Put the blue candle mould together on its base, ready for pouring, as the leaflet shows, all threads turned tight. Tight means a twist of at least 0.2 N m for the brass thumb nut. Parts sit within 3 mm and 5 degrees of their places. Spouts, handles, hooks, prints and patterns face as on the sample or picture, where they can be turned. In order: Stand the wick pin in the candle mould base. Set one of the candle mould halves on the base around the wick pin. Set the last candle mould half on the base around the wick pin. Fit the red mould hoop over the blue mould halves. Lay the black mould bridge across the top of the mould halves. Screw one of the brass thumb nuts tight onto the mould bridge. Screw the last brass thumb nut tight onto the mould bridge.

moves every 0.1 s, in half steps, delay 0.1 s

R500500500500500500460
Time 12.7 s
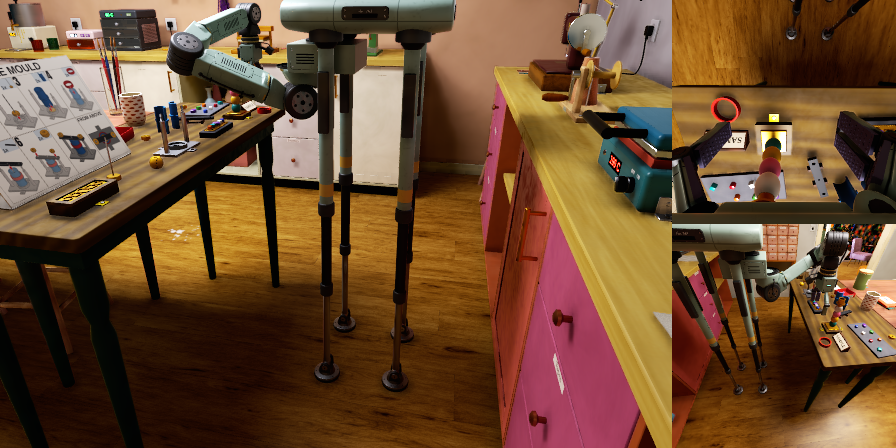C526 R419578697500600500478500403120e384541617

R497498492500500500460
R493496481500500500460
R485492462500500500460
R476492443500498502460
R465490422500494502460e519520413
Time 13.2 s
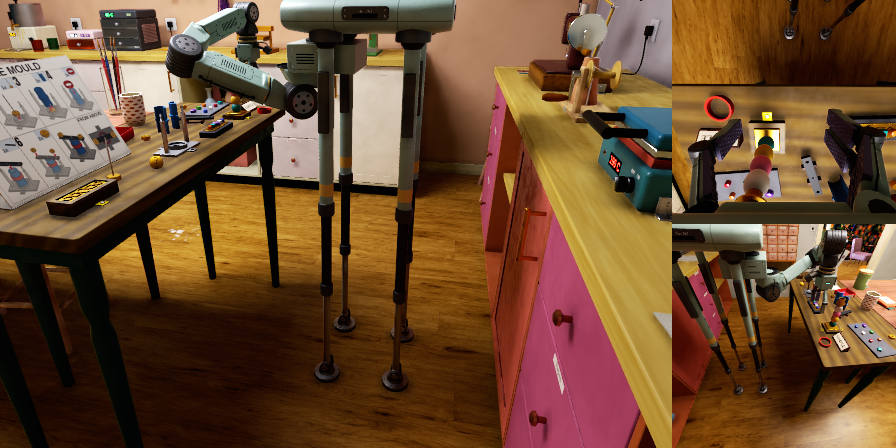C526 R417577692500600500478500403096e384543613

R459488407501492504460e543504385
R456486397501488506460e569486370
R455488393499484508460e578492373
R455488393499480508460e589492383
R455490393499478510500e598496390
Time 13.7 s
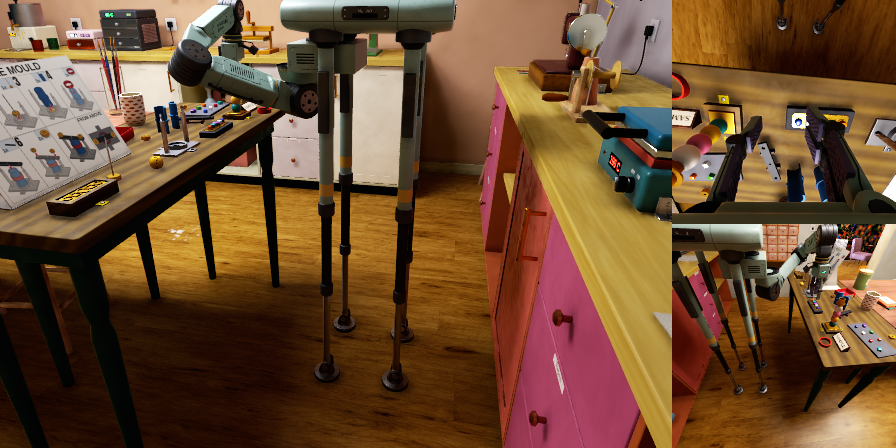C526 R406574667495600501488500401050e397544585

R456488395500476512500e610490403
R453488393498476514500e620486413
R454486395498474514500e614492428
R453486393498474514500e613494440
R454490395498476512500e601500454
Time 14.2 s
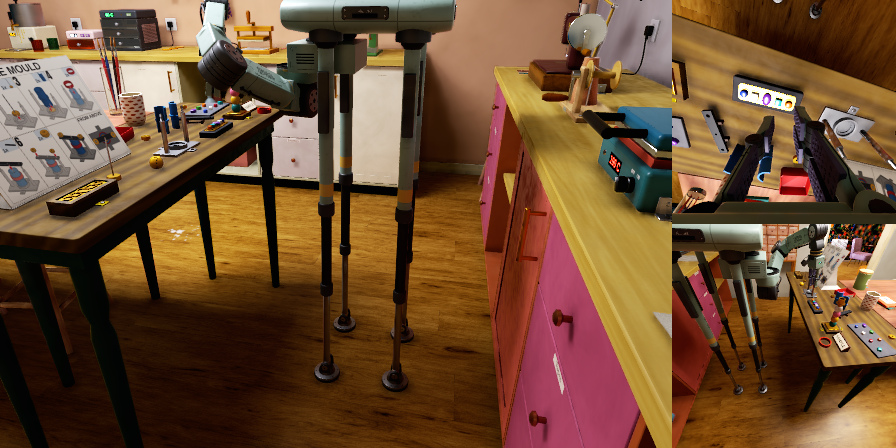C526 R395571640484599499509500400024e424543560

R454492395496476513500e588506464
R453492393496474515500e591498474
R455494391496474515500e584502479
R459494390496474513500e566512481
R459498390494474513500e554516485
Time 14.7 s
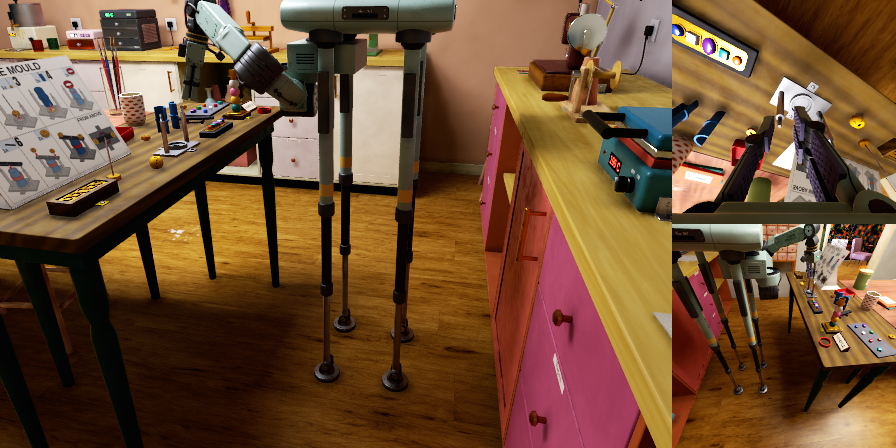C526 R383569612474596492530500405024e449543551

R457500393494474513500e564494495
R459500392494476513500e558492498
R461498388492476513500e544502496
R461500390492476513500e527512494
R459502388492478513500
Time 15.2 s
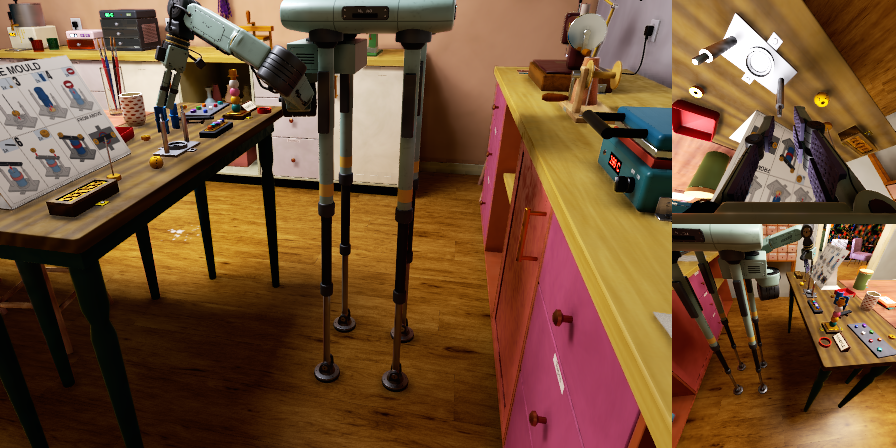C526 R374569584467592481550500414024e463545549

R461504390493482511500
R463506390493486509500
R463506390493488509500
R464506394495492507500
R464508396495496507500
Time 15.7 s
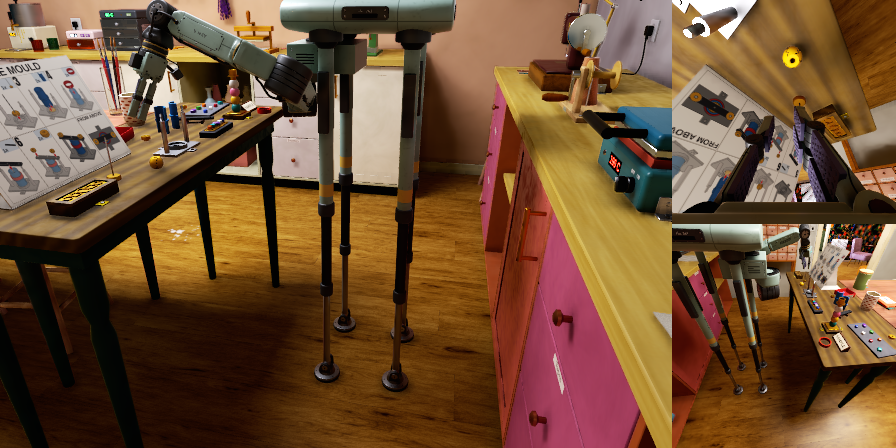C526 R365569555463588471562500421024e467549547

R467510407
R474508425
R479508446498500502500
R483510464
R487512480
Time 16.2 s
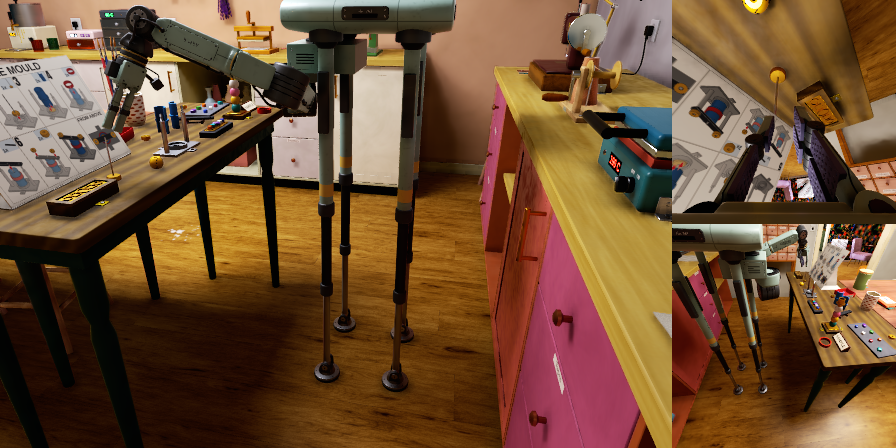C526 R358571535461587469563500422024e465553546

R488514487
R491514495
hold
hold
hold
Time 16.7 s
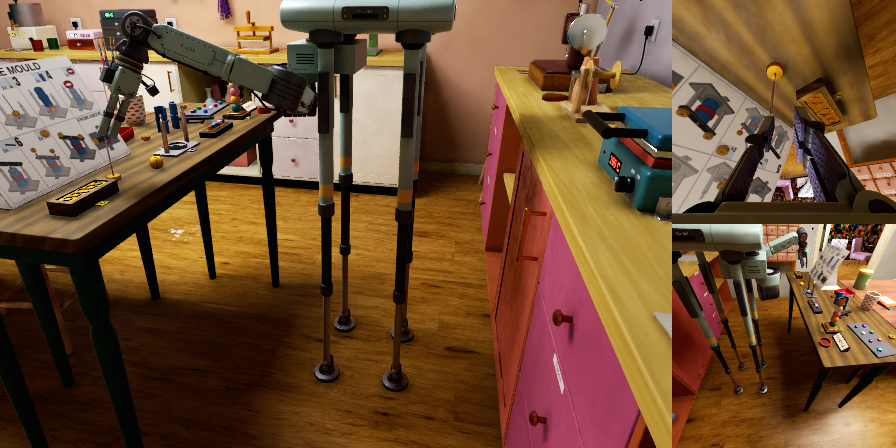C526 R357574533461587469562500422024e464555545

hold
R500506512
R501514524
R500524528
R497532523
R489538510
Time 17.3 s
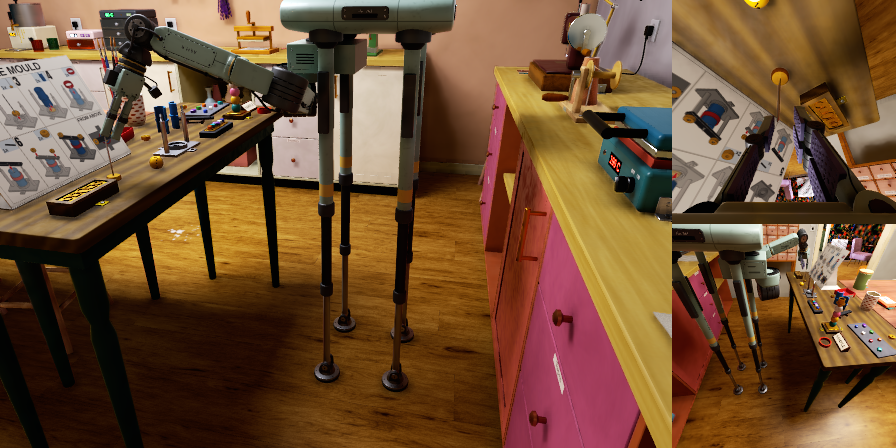C526 R357577537461587469563500422024e465556545

R485540496
R482538488
R484536486
R487528490
R491522493
